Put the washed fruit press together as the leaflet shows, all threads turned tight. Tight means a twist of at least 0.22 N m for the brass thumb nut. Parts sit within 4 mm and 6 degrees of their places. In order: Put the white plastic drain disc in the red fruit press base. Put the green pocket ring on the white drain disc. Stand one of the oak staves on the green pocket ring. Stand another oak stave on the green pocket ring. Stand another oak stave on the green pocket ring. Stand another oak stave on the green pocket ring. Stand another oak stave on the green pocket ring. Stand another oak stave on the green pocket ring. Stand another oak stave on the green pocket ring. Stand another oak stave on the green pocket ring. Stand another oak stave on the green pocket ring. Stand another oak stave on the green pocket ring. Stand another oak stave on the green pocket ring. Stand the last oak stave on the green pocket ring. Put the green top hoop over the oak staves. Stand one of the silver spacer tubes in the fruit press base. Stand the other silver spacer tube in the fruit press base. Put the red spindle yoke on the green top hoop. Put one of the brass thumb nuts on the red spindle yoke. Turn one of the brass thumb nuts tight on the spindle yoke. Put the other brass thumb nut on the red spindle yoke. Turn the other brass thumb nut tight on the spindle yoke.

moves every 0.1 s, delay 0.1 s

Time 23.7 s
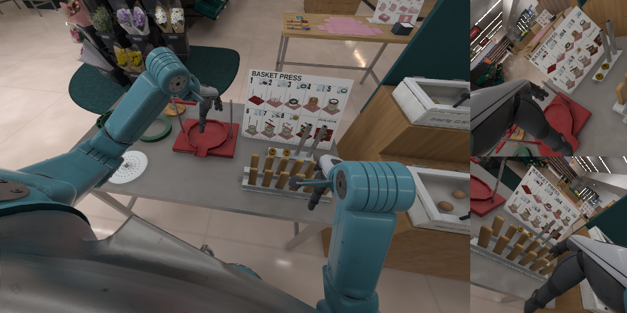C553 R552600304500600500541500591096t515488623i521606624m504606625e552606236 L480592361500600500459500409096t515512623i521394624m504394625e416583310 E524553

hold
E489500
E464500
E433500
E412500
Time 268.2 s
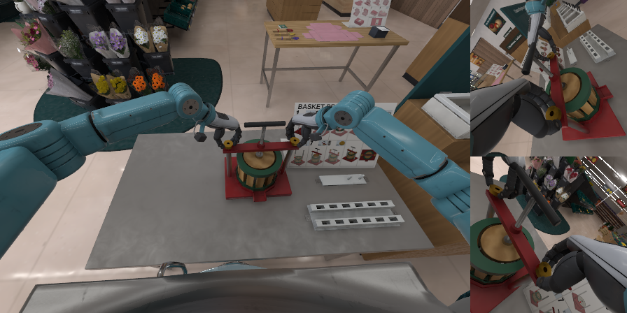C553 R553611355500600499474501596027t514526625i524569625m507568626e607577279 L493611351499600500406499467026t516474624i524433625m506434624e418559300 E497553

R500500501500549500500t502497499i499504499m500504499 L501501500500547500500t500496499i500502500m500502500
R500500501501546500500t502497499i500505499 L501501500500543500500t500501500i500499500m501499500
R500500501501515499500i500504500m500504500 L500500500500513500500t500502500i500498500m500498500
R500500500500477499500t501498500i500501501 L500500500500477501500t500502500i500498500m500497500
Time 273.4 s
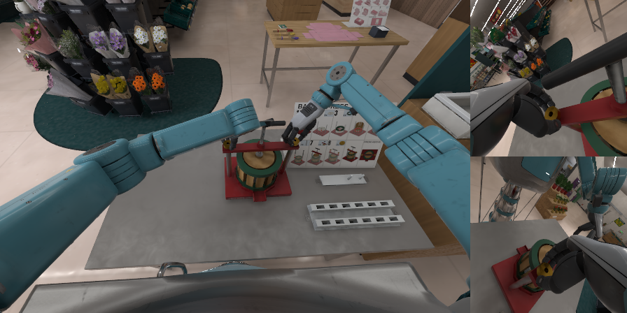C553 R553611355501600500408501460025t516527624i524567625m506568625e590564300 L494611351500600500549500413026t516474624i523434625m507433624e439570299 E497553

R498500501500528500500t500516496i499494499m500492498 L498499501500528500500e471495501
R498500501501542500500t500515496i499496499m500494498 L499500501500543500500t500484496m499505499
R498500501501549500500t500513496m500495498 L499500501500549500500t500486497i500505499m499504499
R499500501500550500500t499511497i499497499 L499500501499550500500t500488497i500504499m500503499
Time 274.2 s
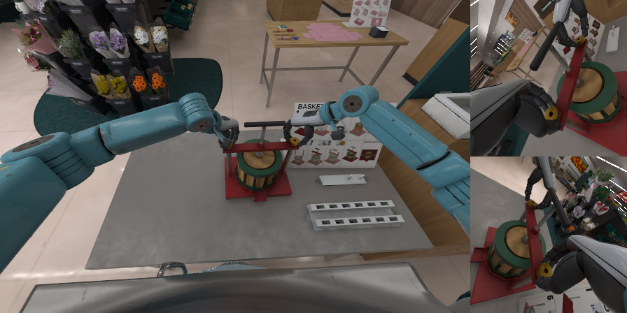C553 R553611355501600499432501574026t514526624i524567625m507568625e610573280 L494611351499600500433499426026t516474624i524433625m506432625e415563297 E497553

R500500501500545500500t501510498i500497499 L499500502500546499500t499489498i499506499m500504499
R500500501500544500500 L499500502500544499500t499485496i499507498m500506498
R500501501500545500500t502512497 L499500502500545499500t499484496i499508498
R500501501500546500500t501510498 L500500502500547500500t499487497i499506499m500505499
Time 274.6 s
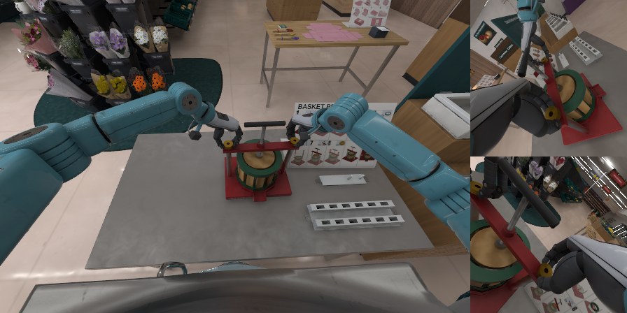C553 R553611355500600499491501600026t514526624i524567625m507568625e606578280 L493611351499600500402499482025t516473624i524433625m506432625e419560300 E497553

R501500501500545500500t500504500i500499500m500498500 L500500502500545500500t500495499i500503500m500502500
R501500501499542499500t500499500i500501500m500501500 L500500502500542499500t500501500i500499500m500499500
R501500501499528499500t500499500 L501500502500529499500t500502500
R500501500500498499500t500498500i500502500m500502500 L501500501500499500500t499502500i500499500m500498500
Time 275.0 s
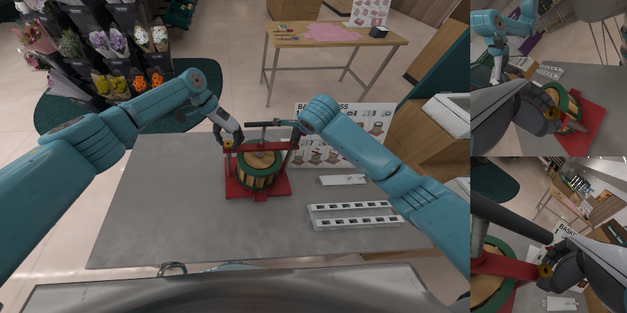C553 R553611355499600499545501589029t514525624i524568625m507569625e594583285 L493612351500600500407500537029t517475624i524432625m506431625e436557303 E497553

R500501500500472500500t500498500i500503500m500502500 L501500500500473501500t499502500i500498500m500497500e464506494
R500500499500459500500t500498500m500503500 L500500499500460500500t499502500i500498500
R500500500500454500500 L500500500500455499500i499498500m500499500
R500500500500453500500t500498500 L501500500500454499500
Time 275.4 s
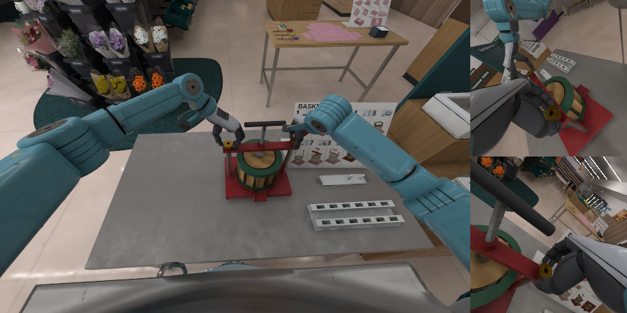C553 R553611355501600499497501600034t514522625i524571625m507572625e604579281 L493611352499600501401499488034t516477624i524429625m506429625e420559300 E497553

R500500500500454501500t501499500i500501500 L501499499500455499500t500501500
R500499500500455501500 L500499499500456499500i500499500
R501499500500454501500 L500500499500455499500t499501500m500499500
R500499501500452501500t501500500 L501500501500452499500
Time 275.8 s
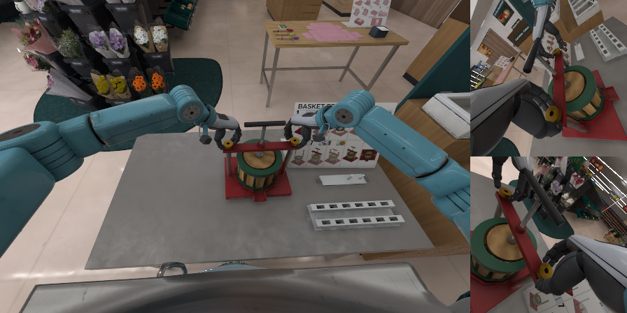C553 R553611355502600499436502577035t514521625i524571625m507572625e610573280 L493611351499600500428499430035t516478624i523428626m506429625e414559298 E497553

R500499501500450501500i500501500 L501500501500449500500
R500500501500448501500 L500500501500447500500
R500500500500446501500 L500500501500446500500
R499499500500445501500t500501500m500499500 L500500501500445500500t500499500i500501500
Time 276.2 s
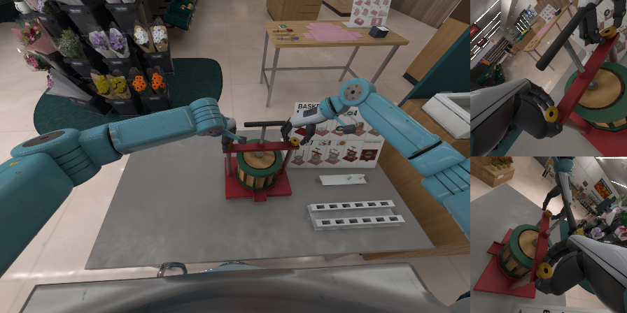C553 R553611355501600500401501513036t515521625i524572625m507572625e603569290 L494611351500600499495499400036t515478624i523428626m506428625e424564299 E497553

R499499500500445500500t500505500i499496500m500495500 L500500500500445501500t500495500i500505500m500504500
R500500501501446500500 L500500500500445501500
R500499500500461500500i500496500 L500500499500460501500t500499500m500504500
R499499500500484499500t500504499i500501500 L499500499500483502500t500496499m501500500
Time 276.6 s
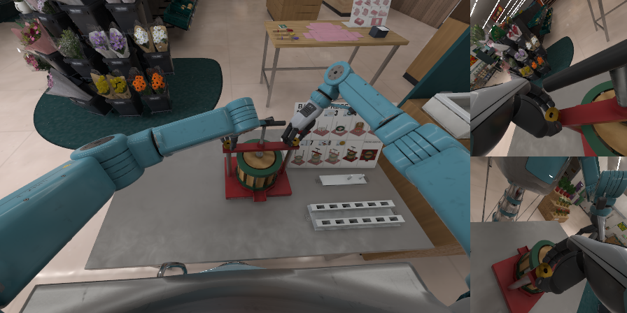C553 R553611355499600500418499443029t516523625i524568625m507568625e585562303 L494611351501600500564500423029t515476625i523433626m506432625e443568299 E497553

R499500500500511498500t500512497i500497499m499496498 L499501500500511501500t501489497i500504499m500503499e489496502
R500501500500535498500t501520495i499494499m499493497 L499501500500536501500t501483496i499507498m500505498
R500501500500549499500t501521494i499493498m499492497e545519467 L499500500499549501500t501486496i500505498
R500500500500554500500t502521494i499493498m500491497 L498500500499553500500t500485496i499505498
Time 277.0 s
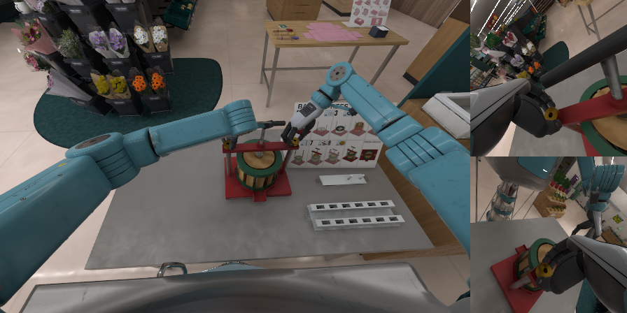C553 R553611355501600500402501480026t515526624i524567625m506567625e595566297 L494611351499600500528500404025t517473624i523435625m506433624e433566300 E497553

R499500500500555500500t502519494 L497500500500554500500t500484495m500505498
R499501500500555500500t503518495i499493499 L497500501500555500500i499506499e459488495
R499500500501552500500t503517495i499494499 L498500501500553500500t499482495i499508498m500508498
R499500500501549501500t503517496m499492498 L498500502499549499500i499509498e478483499
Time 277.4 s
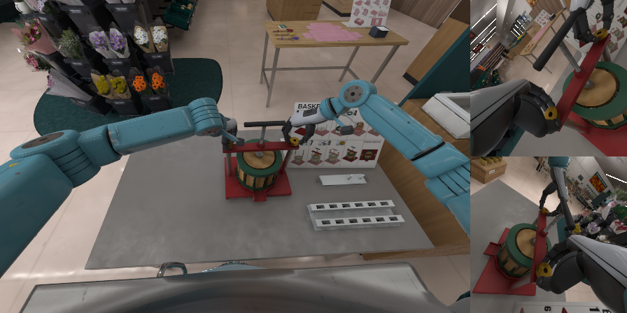C553 R553611355502600499417502555025t515526624i524567625m507567625e609570283 L494611351499600500452500412024t517472624i523434625m507432624e416562298 E497553

R499501500500547501500t502515496i499495499m499493498 L498500502499547499500t498482495
R499501500500545500500t502514497i499496499 L498500502500545499500t498484495i499508498
R499501500500543500500t502512497i500497499m500495498 L498500503500544499500t498485496i499506498m499506498
R499501501500544500500t503510498m500495499 L499500503500544500500t498487497i499505499m499505498
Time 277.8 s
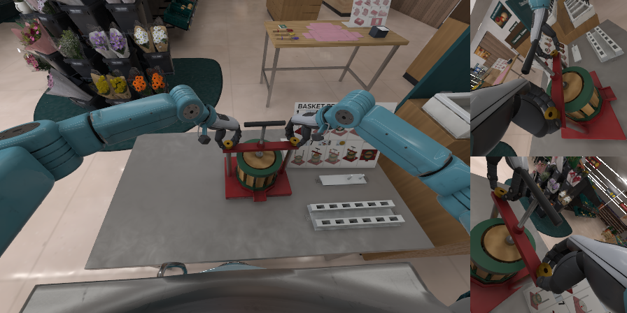C553 R553611355500600499467501595026t514526624i523567625m506567625e610573280 L494611351499600500409499460024t517473624i524434625m507433625e415558299 E497553

R500501501500546500500 L499500503500546500500t497488497
R500501501500545499500t501505499i500499500m500497499 L499500503500545499500t498494498i500503499m500502499
R499501501500543499500t499500500i499500500m500499500 L500500503500543499500t500500499i500501500m501500500
R499501500499539499500t499499500i499501500m500501500 L500500503501539499500t500501500i500499500m501499500
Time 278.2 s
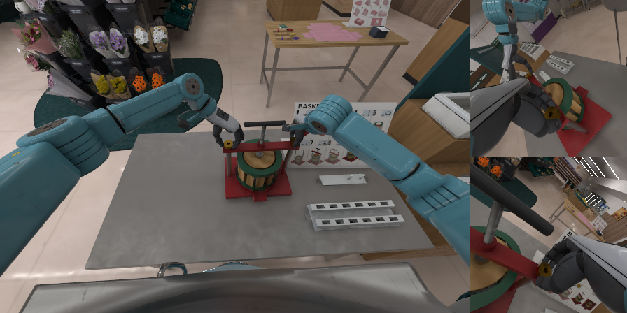C553 R553611355499600500530500595027t515525624i524567625m506568625e599580284 L493611351500600500402500522026t518473624i524433625m506432625e430558303 E497553

R500501500499514499500t500498500i500502500m500502500 L501500502501514500500t499502500i500499500m500499500
R501501500499483499500t500498500i500503500 L501500501500483500500t499502500i500499499m500498500e478501497
R501500499500465499500t500497500i500503500m500502500 L500500500500465500500t499502500i500499500m500497500
R500500499500458500500i500501500m500502500 L500500499500459499500i499499500m500498500
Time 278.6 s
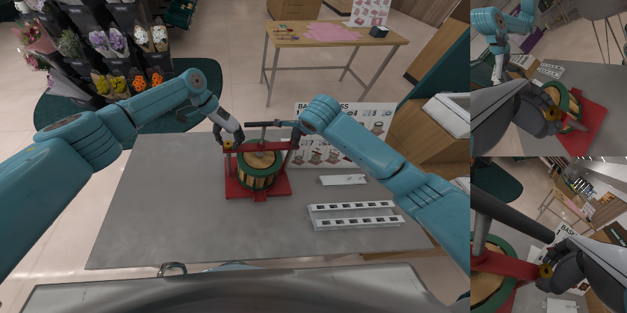C553 R553611355500600499521501598032t514523625i523570625m506570625e601580283 L494612352499600501401499512031t517476624i524430625m507430625e427558302 E497553

R500501500500455500500 L500500500500456499500
R501500501500456500500t501499500i500500501m500501500 L500499500500456499500
R501499501500457500500i500501501m500501500 L501499499500457499500
R501499500500457501500 L501500499500457499500t499501500i500499500
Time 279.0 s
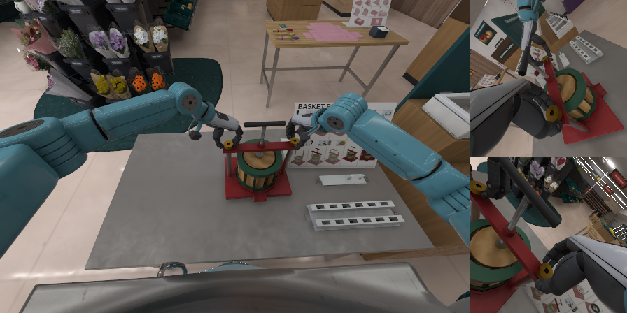C553 R552612355501600499459502591035t515522624i523571626m506571625e610573280 L493612351499600501413499452033t517477624i523430625m506429625e414557299 E497553

R501500500500455501500i500501500 L501500500500456499500m500499500
R501500501500454501500 L500500501500454499500t498501500i501498500
R500500501500451501500 L500500501500450500500
R500499501500448500500 L500499501500447500500
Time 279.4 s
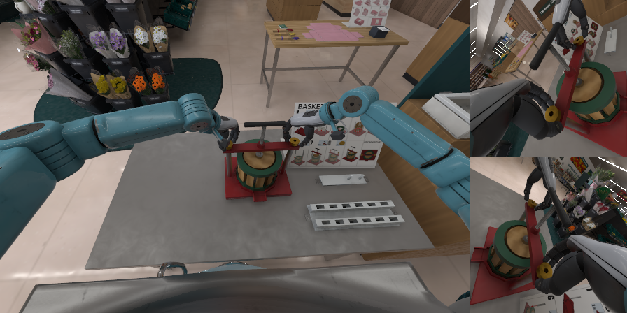C553 R553612355501600499411501546035t515521624i523572626m506572625e608570284 L494612351499600500461499408035t516478624i524428625m507428625e417560299 E497553

R499499501501446500500 L501499501500445500500
R499500500500445501500t500502500i500498500m500498500 L500500501500445500500t500499500i500501500
R499500500500445500500m500499500 L500501500500445501500t500496500i500505500m500504500e551506504
R500499500500447500500t501511498i500494499m500495499 L500501500500447501500
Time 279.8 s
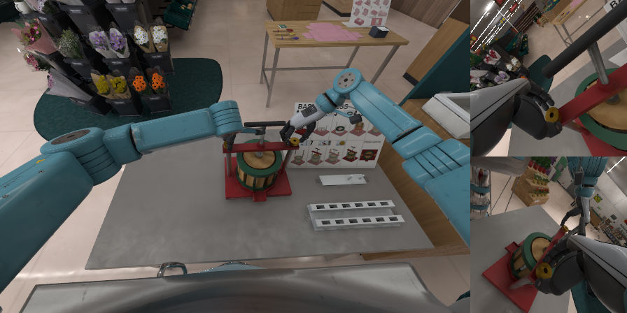C553 R553612355500600500405500469033t515523624i523571626m506571625e593565299 L494612352501600500538499408034t515478624i524429625m507428625e435564301 E497553

R500499499500463499500t500504500i500496500m500496500 L500500499500463501500t500501500
R500499499500484499500t500509498i500496499m500496499 Lt500498500i499500500m500499500
Rt501519495i499492498m500493497 L499500499500496501500t501490498i499503499m500503499
R499500500t501526491i499489496m500490495 Lt502476494i499510497m499509497
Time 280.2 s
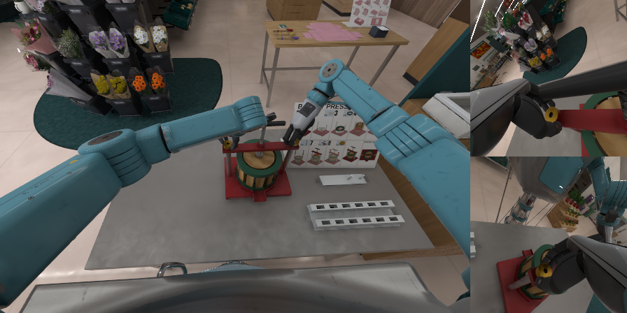C553 R553611355500600500420500440026t516526624i523566625m506567624e584561304 L494611351500600500567500425027t515475624i523433625m506432624e444565301 E497553

Rt501523493i499491498m500492497 Lt503471490i499514496m499513495
Rm500491497 Lt502476492i499512497m499510496
R498499500500501499500t500520494m500492498 L498500500500501500500t502476492i498512497m500511496
R498499500500502499500t500518495i499493498m500493498 L498499500499503500500t502479493i498510497m500510497
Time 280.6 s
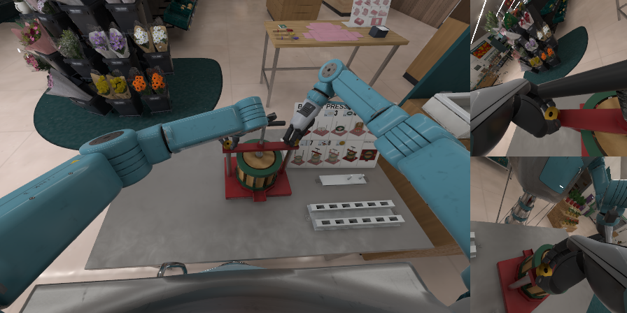C553 R553611355500600500420500441025t517526624i524566625m506566624e584560304 L494611351500600500566500425024t515473624i524435625m506433624e444565301 E497553

R497499500500511499500t499515496i499494498m500495498 L498499500499512500500t502482495i498509498m500509498
R498500500500530499500t499513497i499496499m500496499 L498500500500530500500t501485496i499507498m500506498
R498500500500546499500t499511497i499497499m500497499e544517470 L498500500500546500500t500488497i499505499m500504499e454494500
R498500500500553499500t500510498 L499500500500553500500t499491498i499504499m500503499
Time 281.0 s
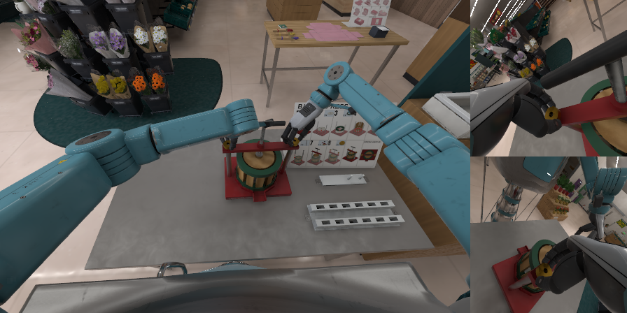C553 R553612355502600500403501475026t516525624i524566625m507567625e594565298 L494611351499600500533500406025t517474624i524434625m506433625e433564301 E497553

R498500500500554500500i500498500 L499500500499554500500t498493498i499503499m500502499
R499500500500554501500 L498500500499554500500t498494499i499502500e458489494
R499500500500552501500m499498500 L498500500500553499500i500503499
R499500500500549501500t502510498 L499500500500551499500t498491498i500505499m500503499
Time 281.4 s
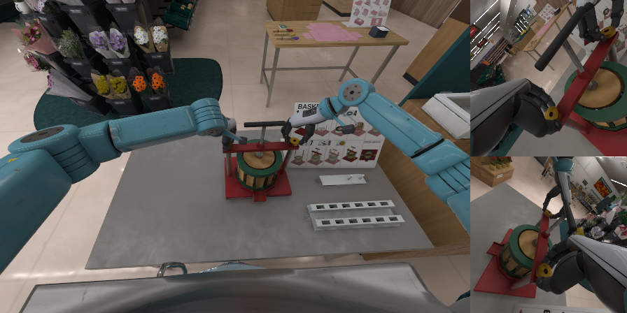C553 R553612355501600499413502550026t515525624i524566625m507567625e609569284 L494612351499600500458499409026t516474624i524433625m506432625e416560299 E497553

R499500501500547501500t502508498 L499501500500548500500m500504499e486482501
R499501501500544500500t502507498i499499499m500498499 L499500501500545499500i499505499
R500501501500542500500t502506499i499500500 L498500502500543499500t499491498i499505499m500505499
R500501501500542500500 L499500502500542499500
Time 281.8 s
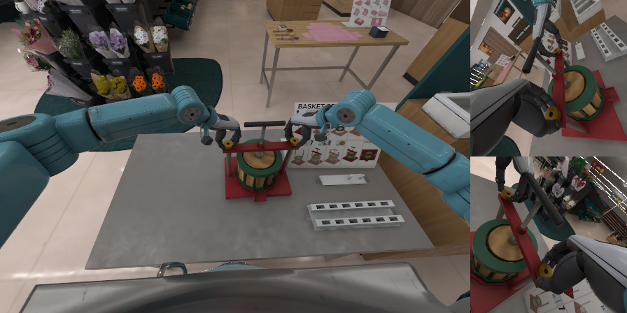C553 R552611355500600499460501592026t515526624i524566625m506568625e611571280 L494611351499600500411499454026t516473624i524434625m506432625e414555300 E497553

R500501501500544500500t502509498i500498499m500496499 L499500501500543500500
R500501501500545499500i500497499m500496499 L499500501500545500500t498494499i499504499m500503499
R501501500499544499500t500502500i500499500m500499500 L499500502500544500500t499498500i500501500m500501500
R501500500499542499500t500499500i500501500m500501500 L500501502500543500500t500501500i500499500m500499500
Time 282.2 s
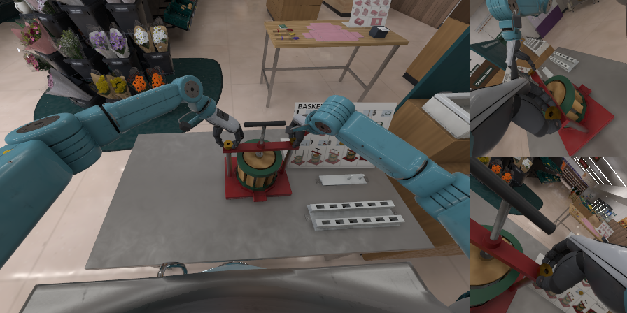C553 R552611355499600500522500598026t516527624i524566625m506568625e602578284 L493611351499600501401499515026t516473624i524433625m506432625e427557303 E497553

R501500500499526499500t500498500i500502500m500501500 L500500501500527500500t500501500i500499500m500499500
R501501500499495499500t500497500i500502500m500501500 L500500500500495500500t500502500i500499500m500498500
R500501499499470499500t500497500i500503500m500502500 L500500500500470500500t499502500i500498500m500497500e460503493
R500500499500459500500t500497500 L500500499500459499500t499503500i500497500m500497500
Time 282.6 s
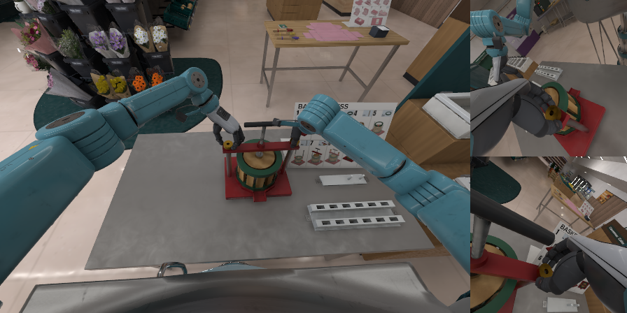C553 R552611355499600499524501597031t515523624i524569625m506570625e601578284 L493612351499600501402499518031t517476625i525430626m506430625e428557303 E497553

R501500500500456500500i500503500 L500499500500455499500
R501501500500455500500m500501500 L501500500500455499500
R501500500500457500500 L501499499500458499500
R501500500500459501500 L501499499500460499500e488497496
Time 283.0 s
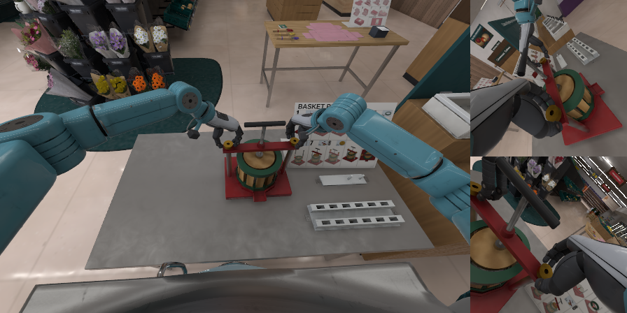C553 R552612355501600499462501592035t515522624i524572625m506572625e611572280 L493612351499600500410499456035t516478625i524428626m506428625e414554300 E497553

R500500501500458501500i500501500 L501500500500458499500i499500500
R501500501500456500500 L500500500500456499500
R500500501500454500500 L500500500500454500500
R500500500499450500500 L500500501500450500500
